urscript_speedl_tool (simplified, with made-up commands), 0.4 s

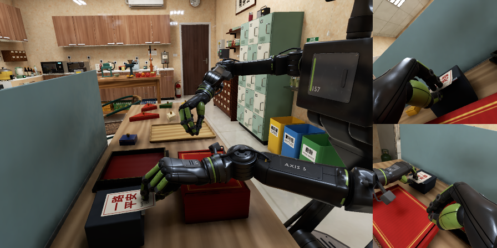R 19 232 634, 4 86 -51, -86 -23 -45, 0, tips 15 41 124, 24 50 125, 6 50 125, -10 41 61, -21 40 54. L -92 303 411, -69 71 -12, 70 70 13, 5, tips 15 -35 125, 24 -54 126, 6 -55 126, -10 -40 66, -21 -39 59. Base. Camera 1187, -1 31 95, 100 3 0

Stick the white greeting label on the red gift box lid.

right: speedl(in_tool([-0.001, 0.001, 0.001, 0.00, 0.00, 0.00]), a=5)
right: rq_move(255)
right: set_thumb([0.000, 0.000, 0.000])
right: set_index([0.000, 0.000, 0.000])
right: set_middle([0.000, 0.000, 0.000])
right: set_ring([0.000, 0.000, 0.000])
right: set_little([0.000, 0.000, 0.000])
left: speedl(in_tool([0.000, -0.030, -0.037, 0.21, 0.01, -0.01]), a=5)
left: rq_move(255)
left: set_thumb([0.001, -0.010, -0.004])
left: set_index([-0.002, 0.007, -0.002])
left: set_middle([0.000, 0.004, -0.002])
left: set_ring([0.000, 0.000, -0.012])
left: set_little([0.001, -0.001, -0.008])
set_base([0.000, 0.000, 0.000])
